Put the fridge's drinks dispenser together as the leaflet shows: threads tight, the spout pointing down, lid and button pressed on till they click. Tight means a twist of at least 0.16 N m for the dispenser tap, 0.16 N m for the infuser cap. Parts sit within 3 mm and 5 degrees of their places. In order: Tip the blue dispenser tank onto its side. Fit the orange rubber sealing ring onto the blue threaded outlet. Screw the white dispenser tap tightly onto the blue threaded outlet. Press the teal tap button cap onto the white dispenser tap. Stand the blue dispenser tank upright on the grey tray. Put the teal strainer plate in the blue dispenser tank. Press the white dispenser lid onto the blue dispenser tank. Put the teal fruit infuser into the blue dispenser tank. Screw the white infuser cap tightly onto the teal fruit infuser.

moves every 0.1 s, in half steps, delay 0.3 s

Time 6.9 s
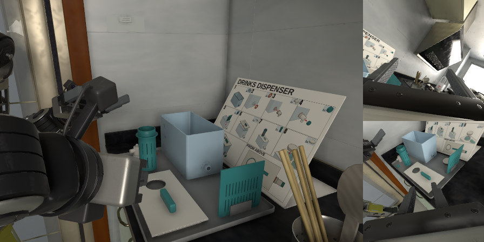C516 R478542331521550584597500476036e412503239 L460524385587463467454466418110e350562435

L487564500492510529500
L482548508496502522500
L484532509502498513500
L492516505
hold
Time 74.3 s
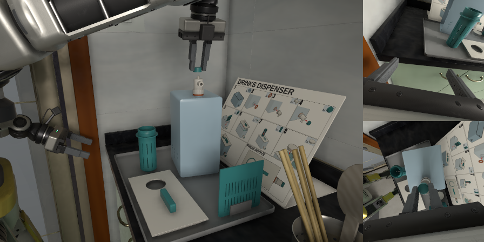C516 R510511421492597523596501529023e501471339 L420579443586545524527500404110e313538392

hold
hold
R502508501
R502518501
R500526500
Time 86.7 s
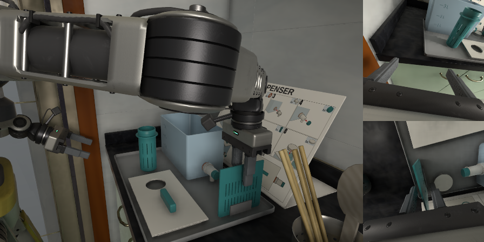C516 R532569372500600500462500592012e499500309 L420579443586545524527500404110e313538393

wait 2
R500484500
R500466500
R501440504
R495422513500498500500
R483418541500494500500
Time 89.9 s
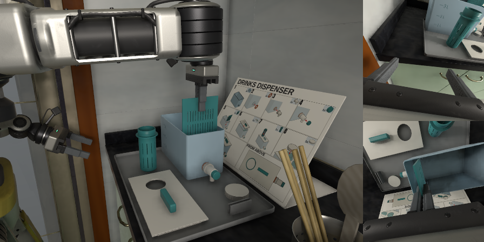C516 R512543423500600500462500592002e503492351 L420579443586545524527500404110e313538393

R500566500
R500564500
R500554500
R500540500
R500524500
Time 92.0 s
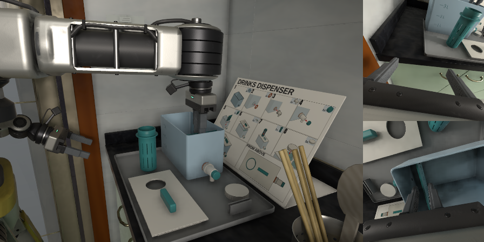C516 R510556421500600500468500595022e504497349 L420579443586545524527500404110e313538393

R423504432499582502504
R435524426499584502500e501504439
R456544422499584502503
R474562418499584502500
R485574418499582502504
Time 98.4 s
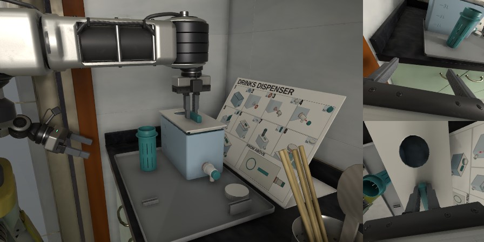C516 R506551436500600500592500539015e499495364 L420579443586545524527500404110e313538393

R498526499
R498534499
R498536499
R498538499
hold
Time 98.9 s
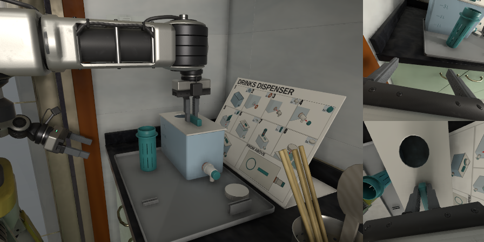C516 R506553436501600500592499539016e499496364 L419579443586545524527500404110e313538393

hold
R501532498
R499526497
R499514497
R499504497
R498498499
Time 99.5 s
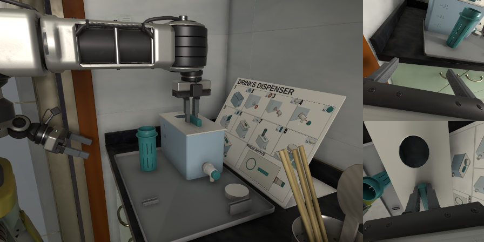C516 R506553436500600500592500538016e499496364 L419579443586545524527500404110e313538393

R498494499
R500492500
hold
R500494500
hold
hold
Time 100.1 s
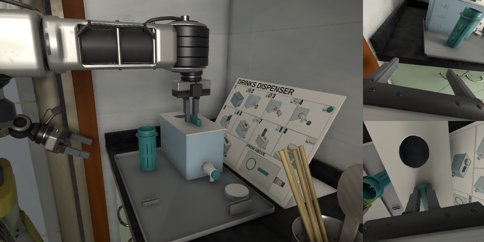C516 R506553436500600500592500539015e499496364 L420579443586545524527500404110e313538392

R500498500
R500502500500500500519
hold
hold
hold
R500498500
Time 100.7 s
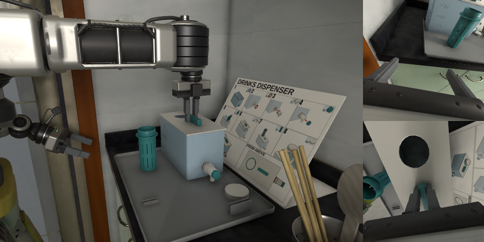C516 R506553436500600500592500539032e499496364 L420579443586545524527500404110e313538393

R500478500
R494460498500504500508
R469458491500526500500
R442470483500550500515
R421490478500570500500
R405508474499582502513
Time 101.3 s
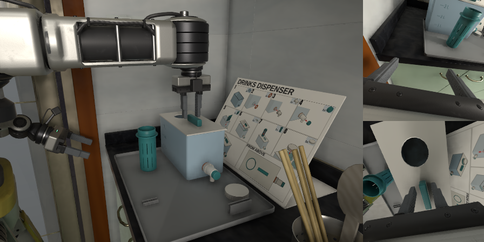C516 R505547436500600500594500535042e500493363 L420579443586545524527500404110e313538393

R399516472499586502500
R399516472500586500504
R421512478500570500500
R448508485499546502500
R473504492499524502500
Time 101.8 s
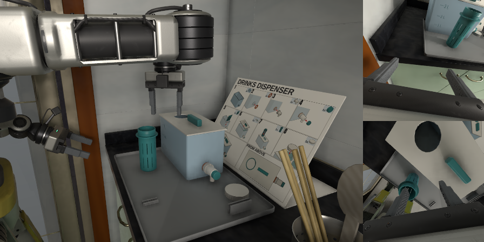C516 R481547429500600500594500466074e501493360 L420579443586545524527500404110e313538393

R490502498
hold
hold
R502522501
R502544501500502500500e500516500
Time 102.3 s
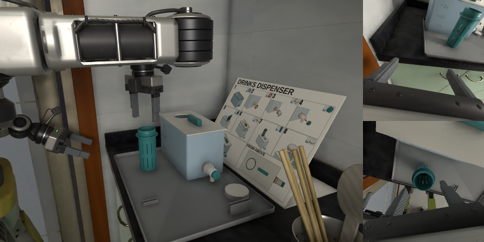C516 R471548426500600500580500439074e501494361 L420579443586545524527500404110e313538393

R501552498e500516500
R500544500e501518498
R500526500
R502512501
hold
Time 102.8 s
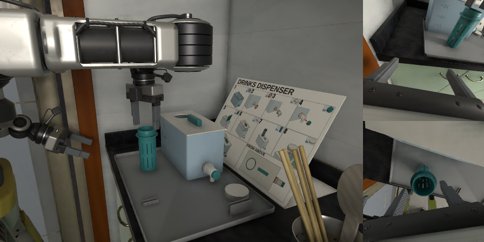C516 R471557426500600500579500439074e501497361 L420579443586545524527500404110e313539392

hold
R500500500500500500460
R500500500500500500460
R500500500500500500460
R500500500500500500490
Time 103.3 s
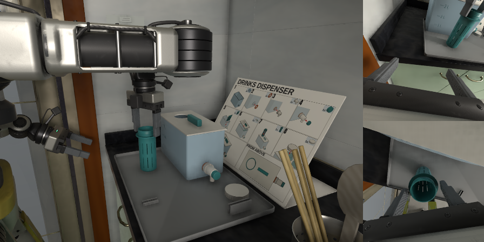C516 R471559426500600500579500439074e501498361 L420579443586545524527500404110e313539392

R500500500500500500490
R500500500500500500490
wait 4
R500486500
R500468500
R501444503500504500500
R502424507500514500500
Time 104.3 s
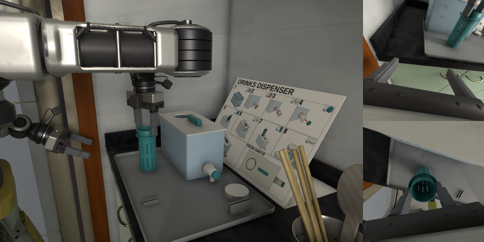C516 R471558426500600500579500439053e501498361 L420579443586545524527500404110e313539392

R504410518499534502500
R508404531499554502500
R511402540500570500500
R516404544500578500500
R526418546500580500500
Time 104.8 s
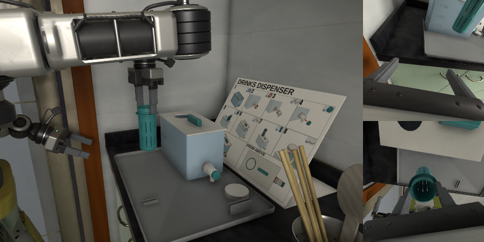C516 R472537430499600500562501421053e499487363 L420579443586545524527500404110e313539392

R539438546500580500500
R555464547498580499500
R572486549500580500500
R580504548501576498500
R578514543501568498500
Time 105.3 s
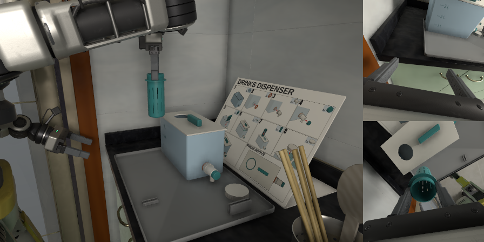C516 R482518443499600499490499400053e492477373 L420579443586545524527500404110e313539392

R559516532501548498500
R538512518501530498500
R518506509501514498500
hold
hold
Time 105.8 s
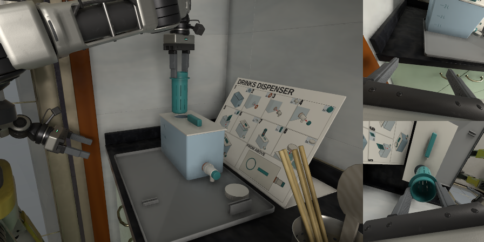C516 R499520453499600500440499420053e485478383 L420579443586545524527500404110e313539392

hold
R502502501
R500504500
R497510501
R497516501
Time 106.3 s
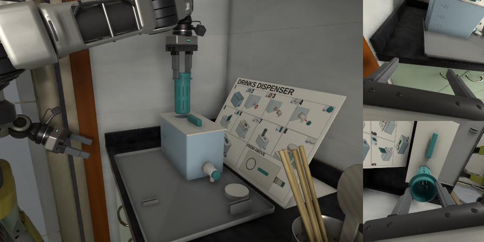C516 R499520453500600500439500421053e485478384 L420579443586545524527500404110e313539392

R497522501
R500528500498500499500
R500542500
R500556500
R500564500
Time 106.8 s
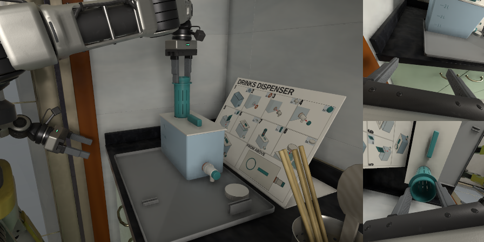C516 R499525453500600500439500421053e486480383 L420579443586545524527500404110e313539392

R500566500
R500566500
R500562500
R500552500
R500538500
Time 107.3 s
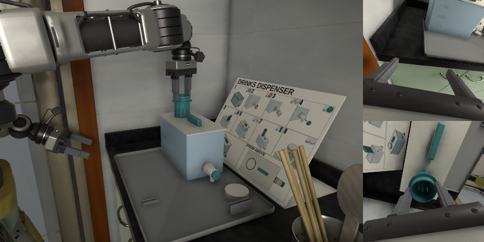C516 R499543453500600499439499421053e488489382 L420579443586545524527500404110e313539392

R500524500
R500512500
R500506500
hold
hold
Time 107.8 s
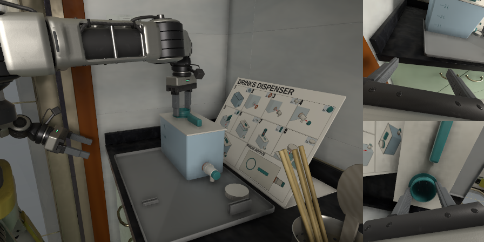C516 R499552453500600499439500421053e489494382 L420579443586545524527500404110e313539392

R500502500500500500517
hold
hold
hold
R501486498
R501464496
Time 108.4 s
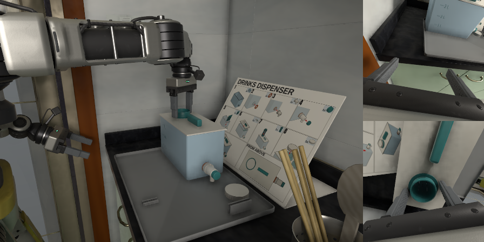C516 R499552453500600500439500421070e489494382 L420579443586545524527500404110e313539392

R513458475500496500500
R532472441500492500500
R548490413500490500500
R556498399499488502500
R556502397499488502500
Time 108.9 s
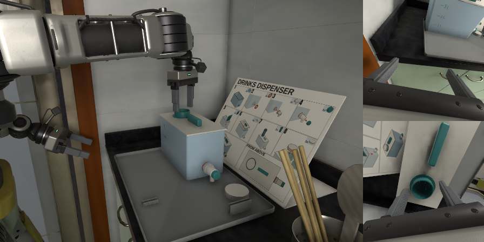C516 R502545447500600500441500419070e493490376 L420579443586545524527500404110e313539392

R554502396500488500500
R554506396500486500500
R556510399500486500500
R550522408497488501500
R544538418497488501500
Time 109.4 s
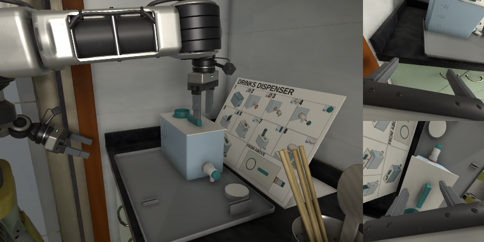C516 R517546419500600500451500413070e504490348 L420579443586545524527500404110e313539392

R538560429500488500500e501518445
R533578438500486500500
R529588449500486500500
R524594456500488500500
R519582464500492500500
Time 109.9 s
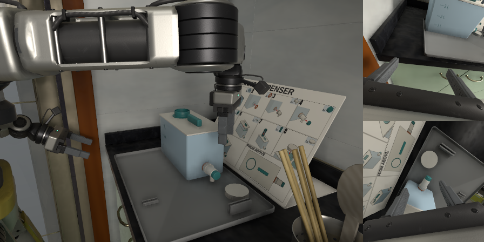C516 R529559397500600500463500407070e505495330 L420579443586545524527500404110e313539392

R513556477500494500500
R507530488
hold
hold
hold
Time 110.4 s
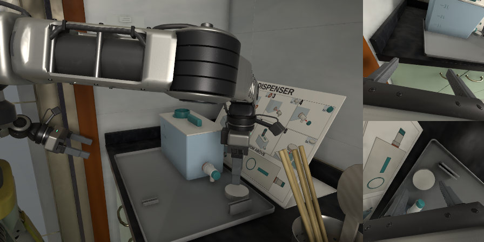C516 R534577389499600500470500405070e504503326 L420579443586545524527500404110e313539392

hold
R501522503501500498500
R501544503
R500550500498500499500
R500542500
R500528500
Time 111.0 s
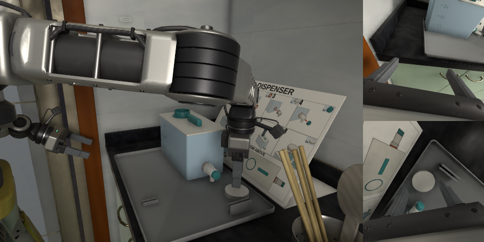C516 R534581389500600500470500405070e504505327 L420579443586545524527500404110e313539392

R500512500
hold
hold
R500500500500500500460
R500500500500500500460
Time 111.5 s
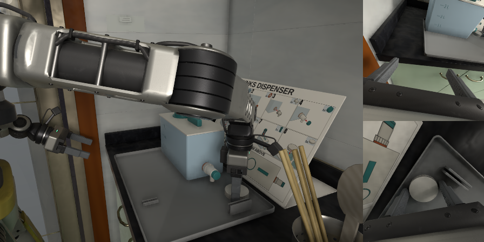C516 R534588389500600499470500405070e504508329 L420579443586545524527500404110e313539392

R500500500500500500460
R500500500500500500490
R500500500500500500490
R500500500500500500490
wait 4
R498478499
R497454501500496500500
R492432505500476500500
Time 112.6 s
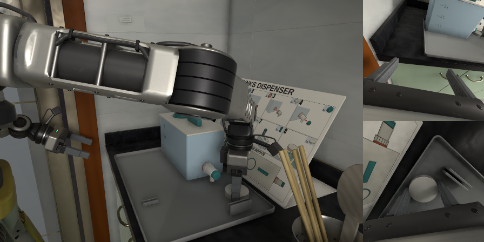C516 R534589389500600499470500405061e504508329 L420579443586545524527500404110e313539392

R484422509500450500500
R476420513500422500500
R471422515499402502500e503462499
R468424518497394501500
R465426519497392501500
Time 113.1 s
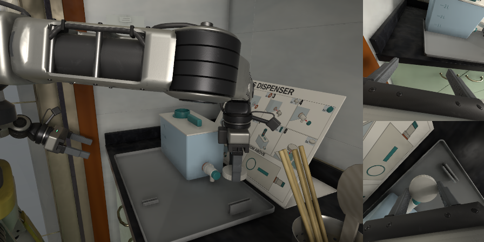C516 R531571391501600500506500400061e504500325 L420579443586545524527500404110e313539392

R465428519499392502500
R467430522499390502500
R468440531499390502500
R469450538499392502500
R470464549500392500500e502480543
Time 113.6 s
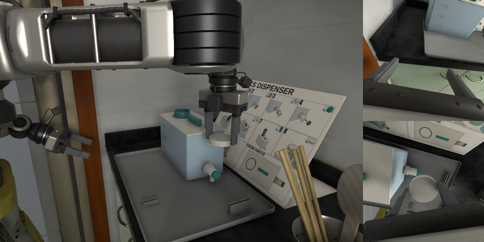C516 R521550396501600500589499453061e504492326 L420579443586545524527500404110e313539392

R471478558500392500500
R472490566500392500500
R471500575499390502500
R474504578499390502500
R473504580502392501500
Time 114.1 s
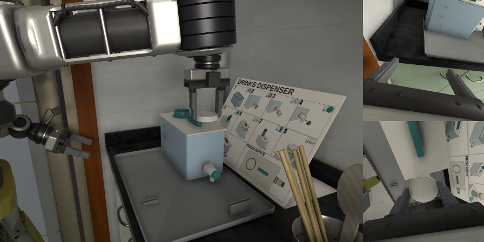C516 R513541410500600499585500552061e504488339 L420579443586545524527500404110e313539392

R473506580502392501500
R473508580500390500500
R473506580500390500500
R472504579502392501500
R473506575502396501500
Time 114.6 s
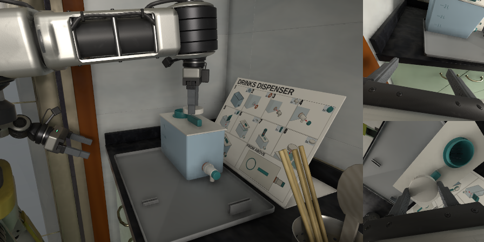C516 R506543432500600499498501600061e500490361 L420579443586545524527500404110e313539392

R475506570502402501500
R483504553500426500500
R490502535501454498500
R495500515503478499500
hold
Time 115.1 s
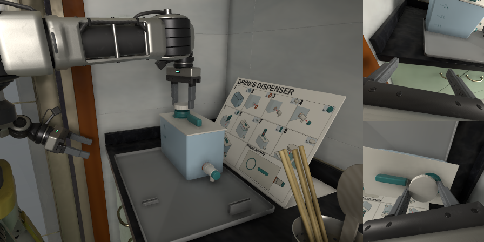C516 R499544451499600499420500560061e490492380 L420579443586545524527500404110e313539392

hold
hold
R502502501
R502506501
R503510499
R504512499
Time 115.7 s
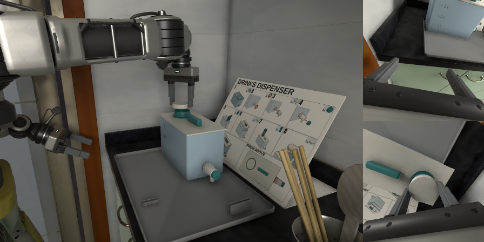C516 R498544453500600500415500552061e489492382 L420579443586545524527500404110e313539392

R504514499
R502516501
R500516500
R500514500
R500508500
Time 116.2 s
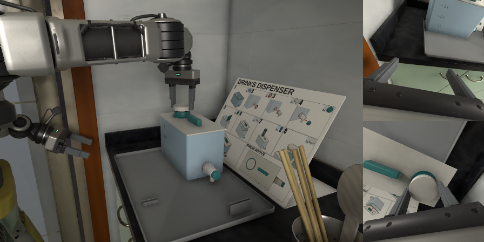C516 R499547453500600500415500552061e489494382 L420579443586545524527500404110e313539392

R500508500498504499500
R500508500498526499500
R500508500500556500500
R500508500500584500500
R499508502498604499500
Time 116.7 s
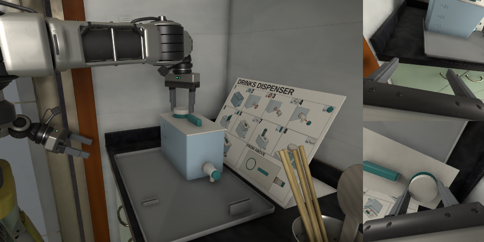C516 R499549453500600500417500555061e489494382 L420579443586545524527500404110e313539392

R499508502498612499500
R499508502500612500500
R501508503500612500500
R501508503500614500500
R501508503500614500500
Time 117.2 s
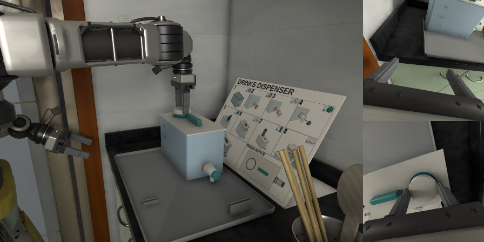C516 R499549454500600500489500599061e489494382 L420579443586545524527500404110e313539392

R502508501500614500500 L504500501
R502508501500614500500 L514494503
R502508501500606500500e499494502 L522490504501500498500
R502508501500566500500 L516492502e511512500
R502508501500524500500 Le495502515
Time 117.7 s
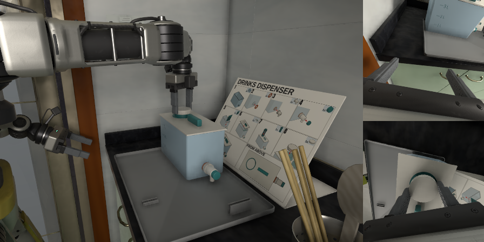C516 R499549454500600500581500558061e489494382 L420579443586545524527500404110e315540391

R504508501498512499500 L508496503500500500495e493504519
R504508501498548499500 L539484503499498497500e533530497
R502508501500582500500 L566470505499498496500e564550487
R502508501500562500500 L551478506e536540513
R502508501500524500500 L518492504e490518545
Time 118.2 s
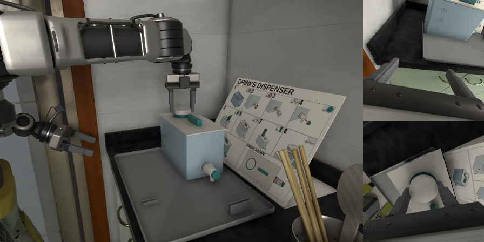C516 R499550454500600500599500515061e488493383 L424577444586544524527500404105e318545392

L500500500500500500500e468506559
L500500500e469504561
R502508501 Le474504561
Le478502560
Le483500560
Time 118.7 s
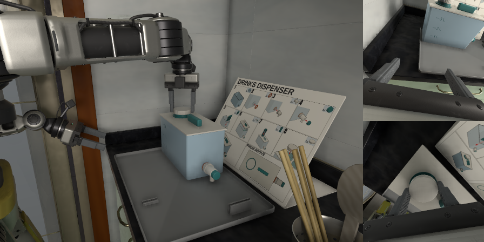C516 R499550454500600500598500480061e488493383 L433573444587543525528500404105e318550403

R502508501500502500500 L502500501500500500494e487500559
R502508501500534500500 L537484503499498497500e529532542
R502508501500578500500 L586460508499494496500e590570522
R502508501500572500500 L581462506e587560525
R502508501500534500500 L535484502e536524536
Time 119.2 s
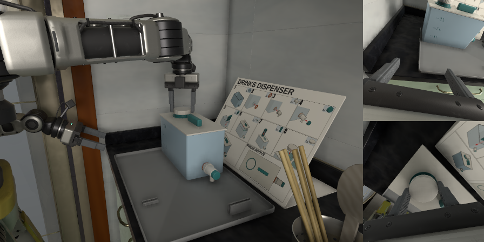C516 R499550454500600500597500476061e488493383 L433573445587542525528500404099e317553417

L504500501500500500495e501502539
R503508499500532500500 L531486503501496496500e534518523
R503508499500576500500 L581458506500492494495e601544515
R503508499498604499500 L612440506503488492500e645548529
R503508499498612499500 L618436504505484491493e654532532
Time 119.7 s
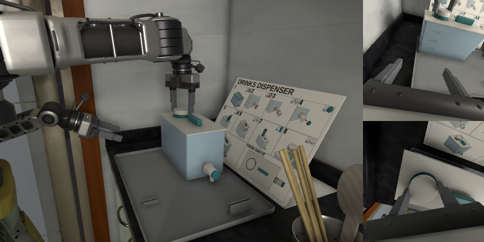C516 R499550454500600500579500439061e488493383 L447566446587540528531499405094e331563425

R503508497500614500500 L615442505506482489500e647514528
R503508497500614500500 L613450505507482488500e636498519
R501508498498614499500 L595466502506486489500e605490510
R501508498498612499500 L563484502505490493500e567488509
R501508498498612499500 L533496503e535492510
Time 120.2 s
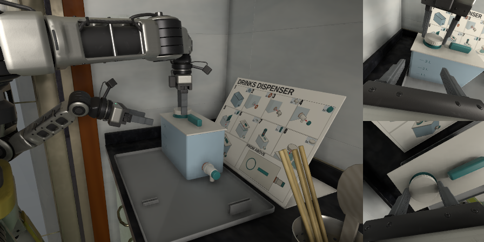C516 R499550454500600500493500400061e488492383 L477551447585531542545500410082e371570431

R501508498500614500500 L512500502e512498507
R499508497500600500500 Le501500503
R499506497498576499500 L500502500500500500500
R499504497498546499500
R500504500500520500500
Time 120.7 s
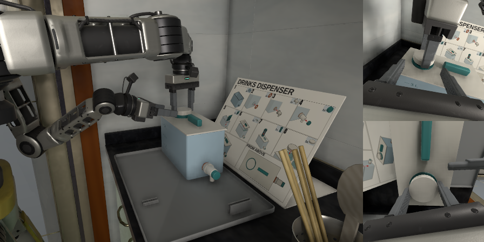C516 R499550454500600500410500456061e488492383 L489547448584526549550500414082e381568433

hold
hold
R500504500500500500511 L500502500500500500497
L500502500500500500497
hold
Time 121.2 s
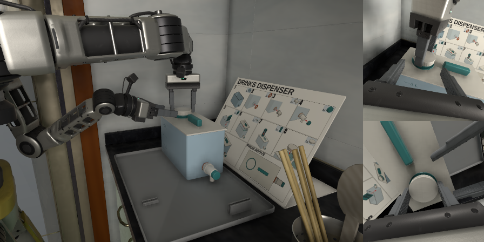C516 R499550453500600499401500484061e488491383 L489547448583526549550500414082e381568433

hold
R498500499500494500500 L504500501
R500500500500472500500 L514502509
R502498501500448500500 L526506516
R499498502500424500500 L541510523
